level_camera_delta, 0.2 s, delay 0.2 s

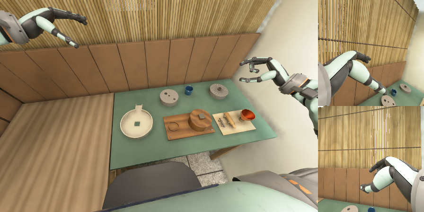R 298 243 331, -83 44 34, 6 -54 84, 28, tips 13 11 105, 13 66 106, 5 37 63. L -230 137 365, 87 47 15, 0 30 -95, 81, tips 13 10 103, 18 -89 104, 3 -89 105. Base. Camera 613, 1 81 59, 100 -1 0

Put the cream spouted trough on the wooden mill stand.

R443536490510474479484t500511500i500490500m500500500 L500500500 B500500500
